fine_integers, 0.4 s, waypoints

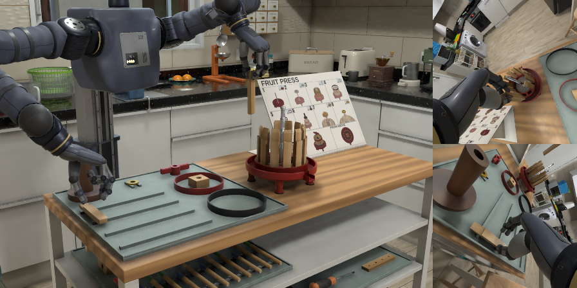R 447 -481 66, 25 -8 -97, 31 95 0, 30, tips 14 25 124, 23 69 125, 7 69 125, -10 41 66, -21 40 59. L 575 12 312, -9 8 -99, -100 -3 9, 3, tips 15 -38 125, 22 -56 123, 4 -56 121, -10 -40 66, -21 -39 59. Base. Camera 1328 -1183 499, -57 78 -27, 81 59 0
44745,-48102,6611,4467,28484,-594,2974,1446,2455,12424,2312,6940,12540,654,6919,12529,-1013,4052,6628,-2111,3956,5921,57518,1249,31250,22430,-21830,-1944,332,1519,-3805,12484,2199,-5636,12297,408,-5637,12103,-1010,-4026,6568,-2088,-3890,5930,0,0,0

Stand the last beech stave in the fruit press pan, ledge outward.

44754,-48128,6593,4470,28488,-590,2991,1446,2466,12424,2298,6950,12536,651,6925,12526,-1018,4072,6572,-2168,3961,5882,60122,2074,20784,24024,-19552,-1367,0,1482,-5069,12071,2136,-5127,11999,434,-5251,11841,-1017,-4036,6547,-2046,-3885,5936,0,-3,1
